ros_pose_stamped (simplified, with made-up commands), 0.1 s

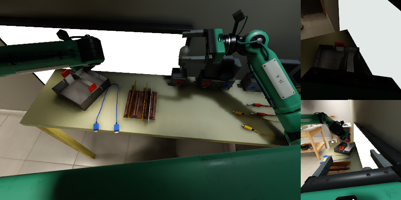R 546 -175 244, 24 96 -15, 96 -22 15, 110. L 625 259 135, 52 56 -64, 74 -68 0, 16. Camera 126 -8 545, 56 -6 -83, -10 -99 0
right_pose: {position: {x: 0.5461, y: -0.1749, z: 0.2444}, orientation: {x: -0.560, y: -0.509, z: -0.545, w: 0.361}}
right_gripper: {position: 0.1100}
left_pose: {position: {x: 0.6249, y: 0.2586, z: 0.1346}, orientation: {x: -0.829, y: -0.366, z: -0.389, w: 0.169}}
left_gripper: {position: 0.0163}

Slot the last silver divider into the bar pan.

right_pose: {position: {x: 0.5464, y: -0.1749, z: 0.2442}, orientation: {x: -0.560, y: -0.509, z: -0.545, w: 0.361}}
left_pose: {position: {x: 0.6038, y: 0.2074, z: 0.1317}, orientation: {x: -0.855, y: -0.291, z: -0.406, w: 0.137}}
